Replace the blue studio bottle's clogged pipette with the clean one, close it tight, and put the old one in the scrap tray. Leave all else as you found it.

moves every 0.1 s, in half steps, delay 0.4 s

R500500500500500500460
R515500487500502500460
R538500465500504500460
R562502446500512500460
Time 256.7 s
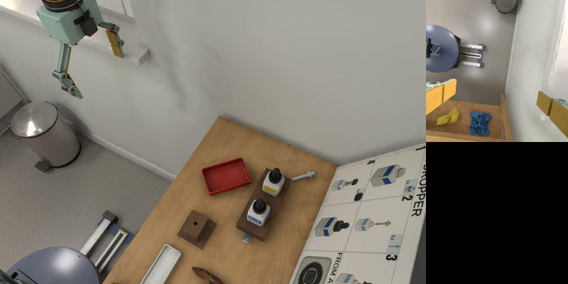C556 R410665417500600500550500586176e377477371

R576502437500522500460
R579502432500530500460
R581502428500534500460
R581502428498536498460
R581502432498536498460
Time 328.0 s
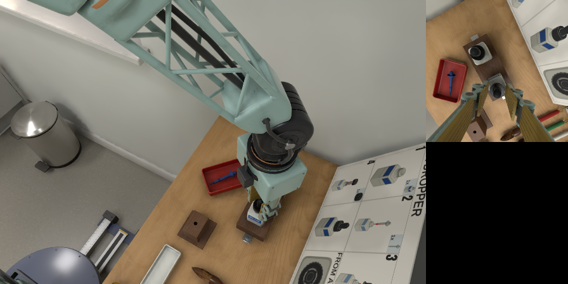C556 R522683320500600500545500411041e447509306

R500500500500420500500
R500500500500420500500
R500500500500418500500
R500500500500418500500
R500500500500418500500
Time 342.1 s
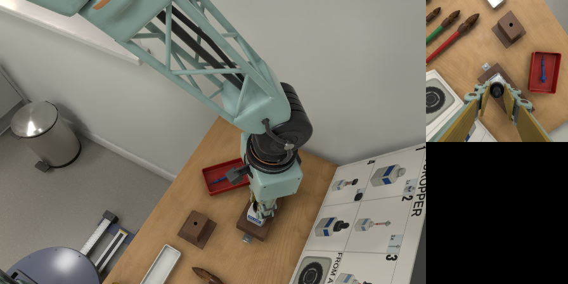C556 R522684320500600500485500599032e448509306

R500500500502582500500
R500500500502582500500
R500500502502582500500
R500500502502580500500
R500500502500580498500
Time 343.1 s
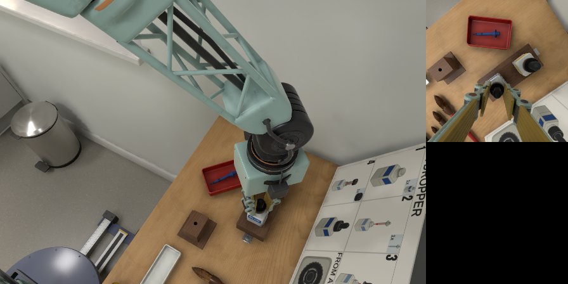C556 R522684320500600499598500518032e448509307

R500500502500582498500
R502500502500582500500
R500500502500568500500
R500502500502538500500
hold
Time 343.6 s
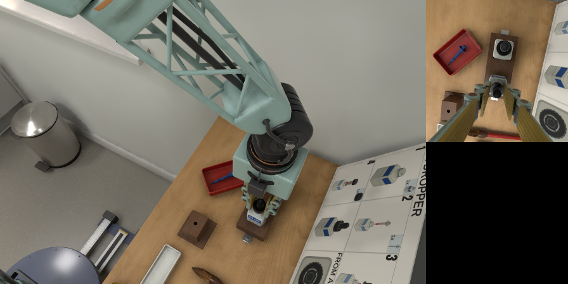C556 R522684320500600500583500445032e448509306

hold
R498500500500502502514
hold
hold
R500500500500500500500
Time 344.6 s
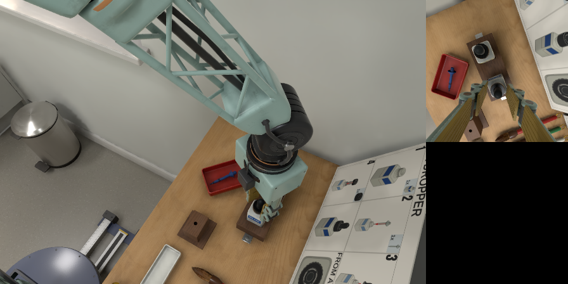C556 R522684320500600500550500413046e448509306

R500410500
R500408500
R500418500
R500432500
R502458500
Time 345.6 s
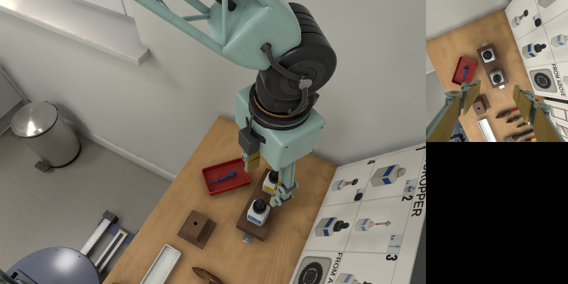C556 R522650320500600500550500413080e433489303

hold
hold
hold
hold
hold
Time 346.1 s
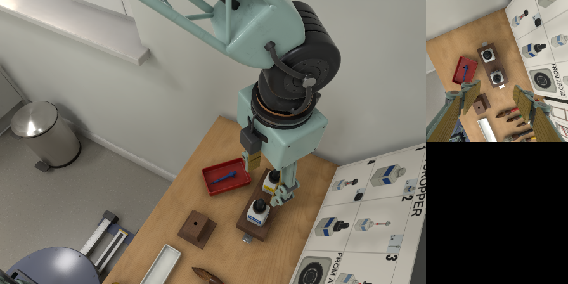C556 R522650320500600500550500413080e434490303

hold
hold
hold
hold
hold
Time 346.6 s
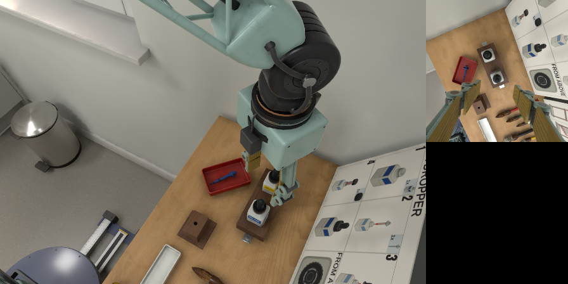C556 R522650320500600500550500413080e434490304

done
